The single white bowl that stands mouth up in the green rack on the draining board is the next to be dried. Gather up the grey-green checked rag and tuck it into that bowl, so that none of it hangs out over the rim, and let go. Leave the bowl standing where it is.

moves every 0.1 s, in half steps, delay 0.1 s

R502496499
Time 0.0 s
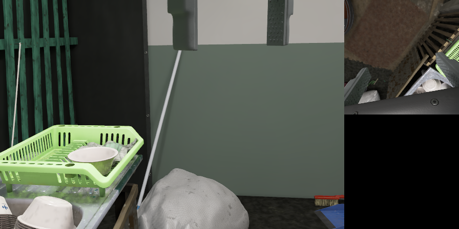C511 R515503336500600500422500437110

R500498506
R496502518500502500497
R489508542500506500500
R479514568500510500500
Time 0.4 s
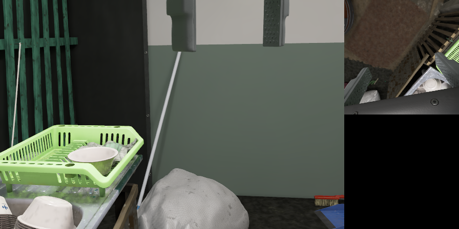C511 R514504339500600500421500438107

R471522591500514500500
R465526607500516500495
R463528616501518502500
R460528619501518502500
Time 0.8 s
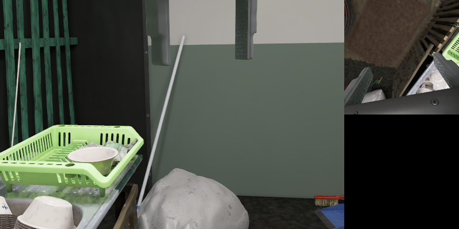C511 R508508357500600499416500446102

R460528619501518502500
R460528619502518499495
R462528618502518499500
R462528618502518499500
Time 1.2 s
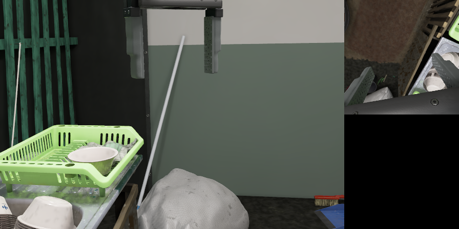C511 R500514378500600500410500456097

R460528619501518502500
R460528619501518502495
R460528619501518502500
R462528618502518499500
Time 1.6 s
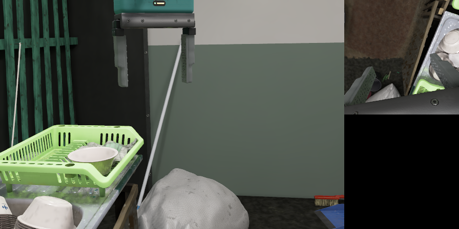C511 R493520400500600499406500467092

R462528618502518499500
R462528618502518499495
R460528619501518502500
R460528619501518502500
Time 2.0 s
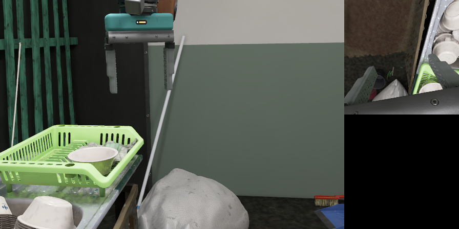C511 R485526422500600500403500478087

R460528619502518501500
R462528618502518499494
R462530618502520499500
R462532618500522500500
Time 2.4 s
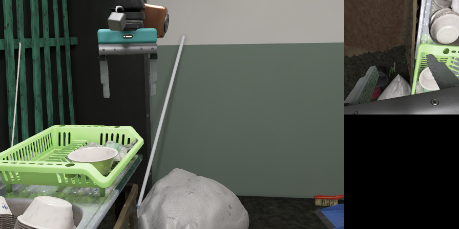C511 R477531443500600500401500489081

R461534616501522502500
R461536616501520502500
R461538614501516502500
R461542614502512499500
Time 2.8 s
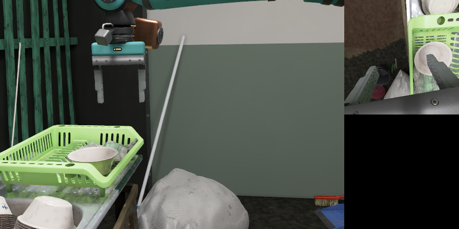C511 R470538464500600500400500502081

R461546614502510499500
R462550612502510499500
R465548607501510502500
R469546598501510502500
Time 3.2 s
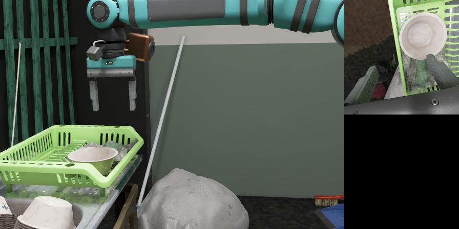C511 R462547485500600500400500508081

R475536577501508502500
R484526554500506500500
R491514529
R499504513
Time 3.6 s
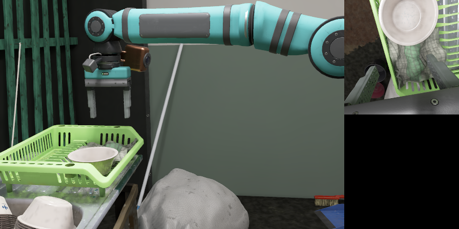C511 R459553496500600500401500512081

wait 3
R502496499
hold
R502498499
R500504506
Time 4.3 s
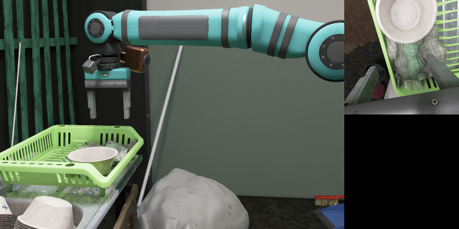C511 R458554497500600500401500512081

R495512518501500502496
R487528537501500504500
R481544551
R479562553503500503500
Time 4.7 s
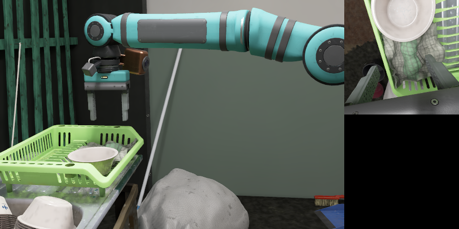C511 R457557501499600500401499512077

R482576546503500503500
R489580528
R497576513
R501566504
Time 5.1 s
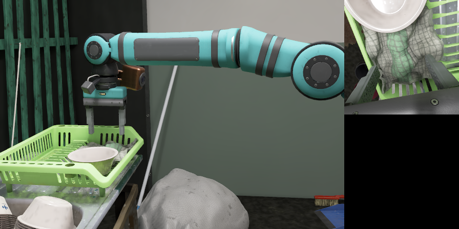C511 R453571508497600501401497512077

R502552499
R502538499
R500528500
R502516499
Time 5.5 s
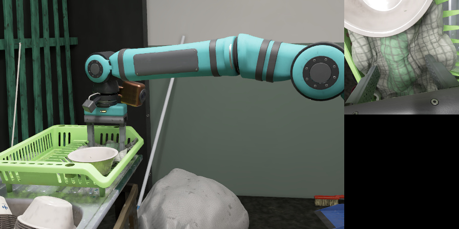C511 R453581509497600502401497512077

hold
hold
R502494499500500500460
R502494499500500500460
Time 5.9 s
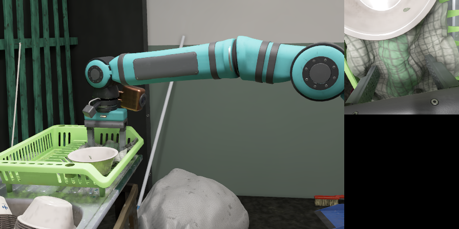C511 R453583509497600502401497512077

R502496499500500500460
R502494499500500500460
R502496499500500500490
R502496499500500500494
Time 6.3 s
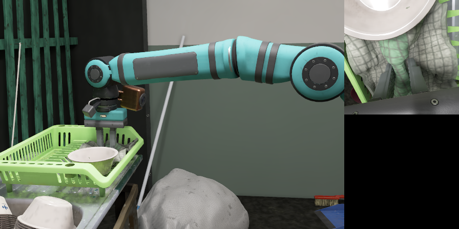C511 R453582509498600502401497512010

R504496499501500502491
R504496499501500502492
R504494499500500500495
hold
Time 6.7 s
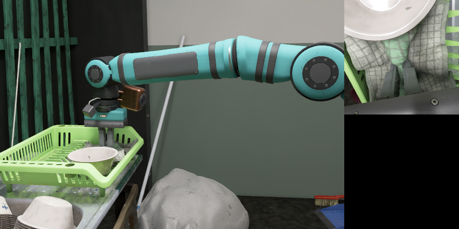C511 R453582509497600502401497512009

hold
hold
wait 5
R502494499
hold
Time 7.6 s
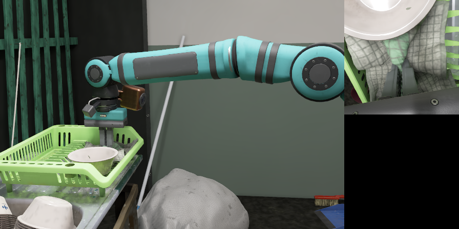C511 R453582509498600502401497512005

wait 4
R504494501
R506492500
hold
hold
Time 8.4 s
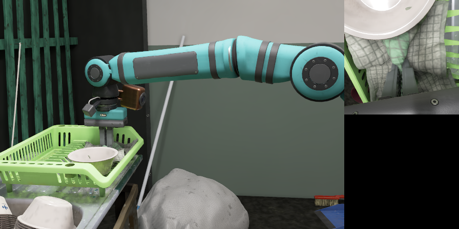C511 R453582509498600502401497512005

hold
R502488499501500502500
R502474501501500504500
R502448506502500506500
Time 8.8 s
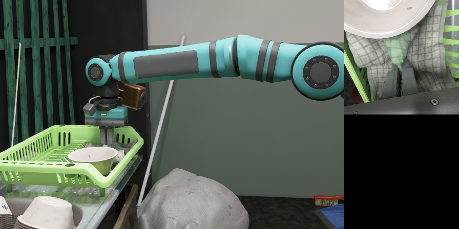C511 R453580509497600502401497512005

R501428510502500508500
R501410512502500508500
R501402510505500509500
R500398508505500511500
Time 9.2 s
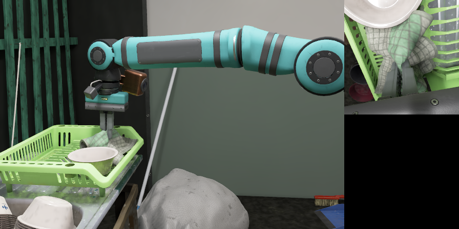C511 R453566511492600503401492512005

R501398502505500511500
R499408488503502510500
R497420472502502508500
R495444468502500506500
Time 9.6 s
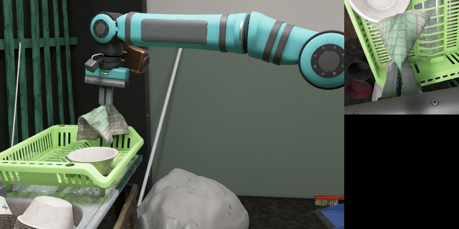C511 R452550509487599506402486512005

R498462471
R500482485
R502492493501500502500
hold
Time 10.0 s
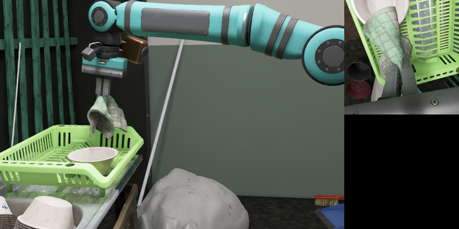C511 R452546506485599506402485512005

hold
hold
hold
hold
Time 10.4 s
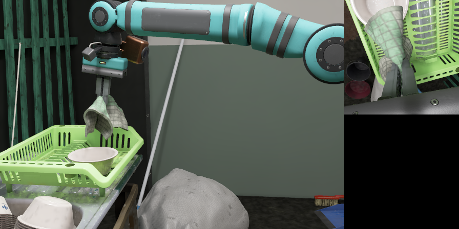C511 R452546506485599507402484512005

hold
hold
hold
hold
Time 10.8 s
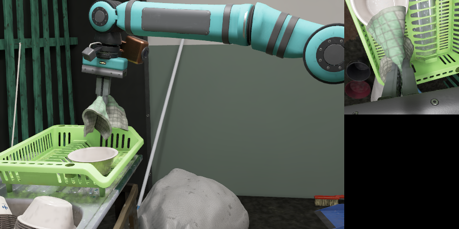C511 R452546506485599507402484512005

hold
hold
hold
hold
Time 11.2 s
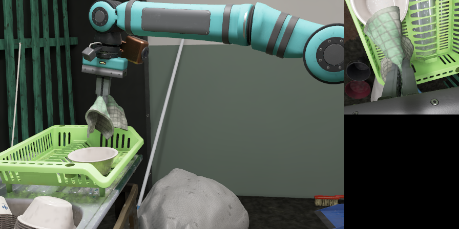C511 R452546506485599507402484512005

hold
hold
hold
hold
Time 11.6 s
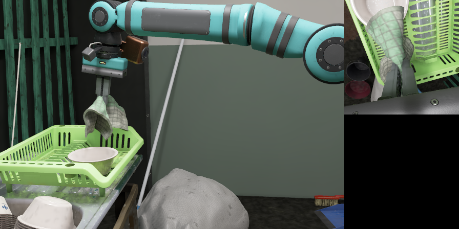C511 R452546506485599507402484512005

hold
hold
hold
hold
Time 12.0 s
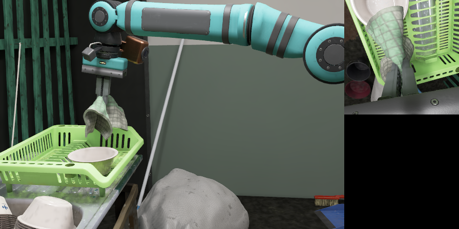C511 R452546506485599507402484512005

hold
hold
hold
hold
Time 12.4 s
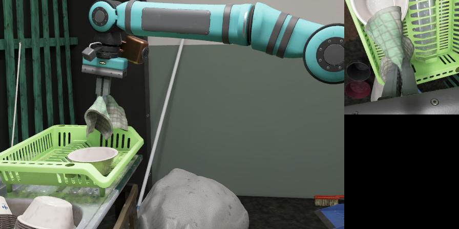C511 R452546506485599507402484512005

hold
hold
hold
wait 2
R500496485500500500500
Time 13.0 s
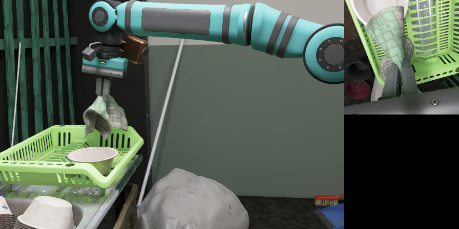C511 R452546506485599507402484512005

R496494470501500498500
R490496441504502493500
R486502419503502489500
R484522405500500485500
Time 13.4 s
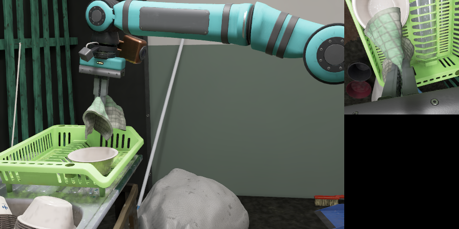C511 R450546499487599508402487512005

R484538405494500485500
R485544407484498488500
R485538407476498494500
R484530409469498500500
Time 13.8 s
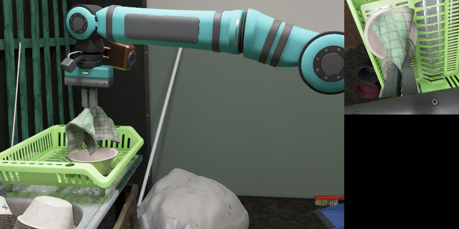C511 R447552482496600503401495512005

R486530419465500501500
R492542446461500502500
R497554474461500500500
R504556499467500501500
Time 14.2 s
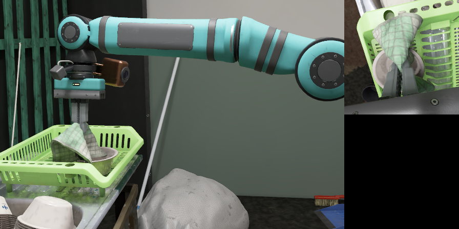C511 R444560469495598482401498513005

R505546511481500499500
R508526523505500496500
R509506535528500495500
R511492541540500495500
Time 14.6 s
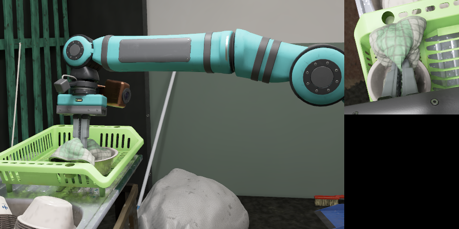C511 R444568471497597474401500513005

R512488544544500494500
R512488544544500494500
R510488545546500494500
R510486543546500496500
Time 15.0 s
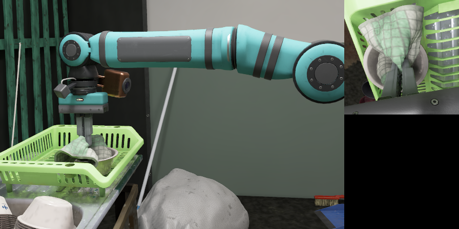C511 R446567479500600500401500513005

R510484543546500496500
R509484541546500496500
R511488539544500494500
R512500530544500494500
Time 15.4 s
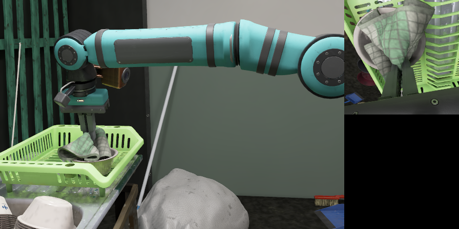C511 R447564487503596528401500513005

R514510521544500494500
R513522501536500496500
R511528487522498498500
R509532473498500501500
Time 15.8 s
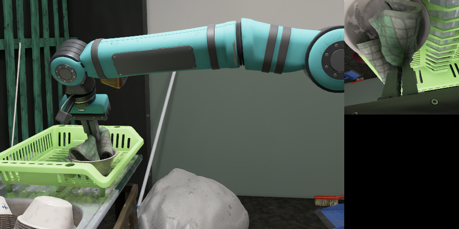C511 R449567490506586551401500513005

R507534465478500502500
R505534464464500504500
R502536470460500505500
R503532481462500504500
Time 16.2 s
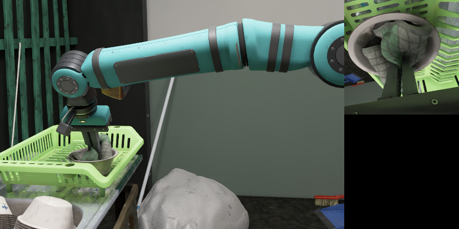C511 R450574484505592539401500512005

R502526485468500505500
R504514491480500503500
hold
hold
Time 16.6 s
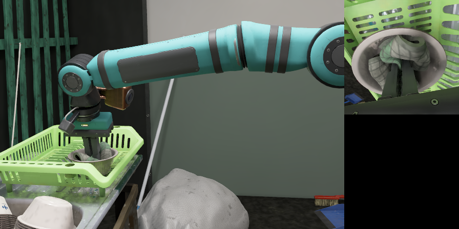C511 R450579481502597523401500512005

R502498499
hold
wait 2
R502494499500500500535
hold
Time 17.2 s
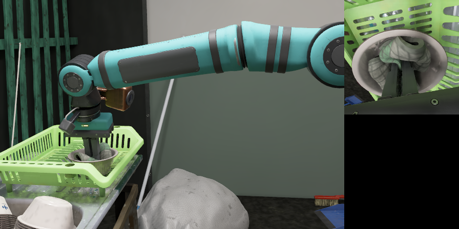C511 R450579481502597523401500512005

R502492499
R504492501
R504490501
R502488499
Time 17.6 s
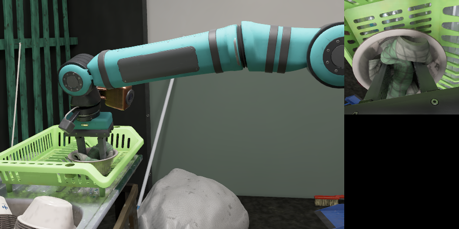C511 R450579481503597523401500512039

R501482498498500501500
R501474496
R502458493496500501500
R501444489494500502500
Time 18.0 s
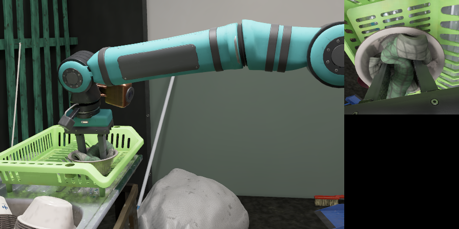C511 R450576481503598522401500512040

R502434485492500500500
R500432485490500501521
R501430479488500501500
R503428474484500502539
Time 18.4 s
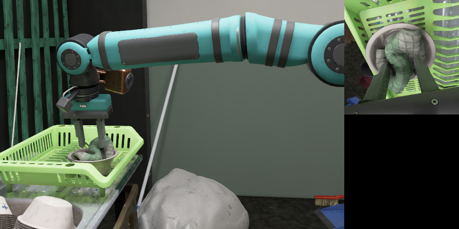C511 R449565478502599517401500512060

R505424465480500503500
R505426465478500504519
R504440470480500503500
R503458481486500502500
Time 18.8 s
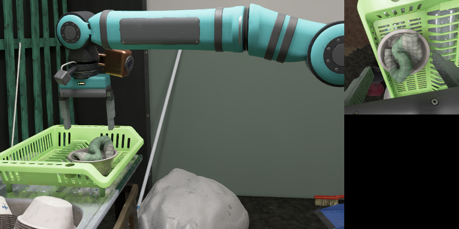C511 R449552473500600505401500512100

R503478489492500500500
hold
hold
hold
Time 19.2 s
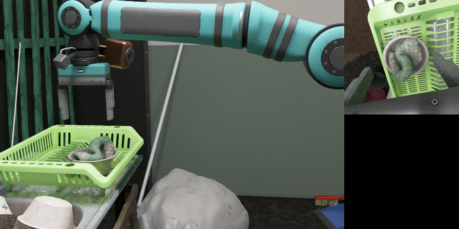C511 R450548471500600500401500512100

R507502511500500500460
R511508524500500500460
R517520547500500500460
R524528564500500500460
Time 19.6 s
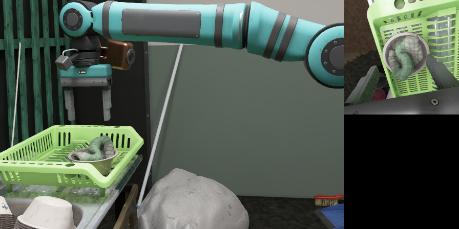C511 R451550475500600500401500512059

R527534578500500500460
R529536583501500502473
R526540572
R522544558
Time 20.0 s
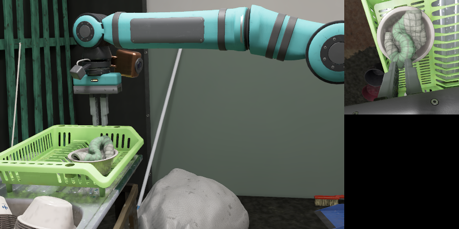C511 R455558489500600500401500512012

R515550533
R508554512
R496544486
R490530470
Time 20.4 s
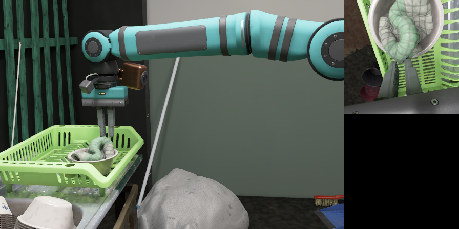C511 R456567492500600500401500512012

R483520461
R486524464
R488530470
R489534476
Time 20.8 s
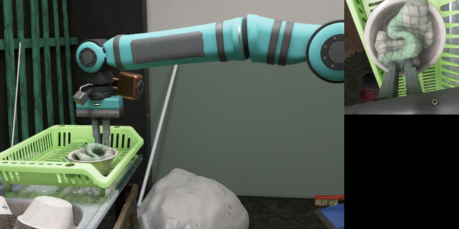C511 R453573486500600500401500512012

R491530482
R494524485
R497514490
hold
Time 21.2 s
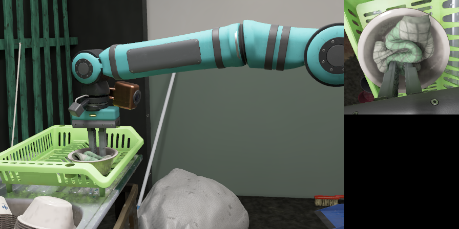C511 R452578483500600500401500512012

hold
hold
R502484499
R502470499
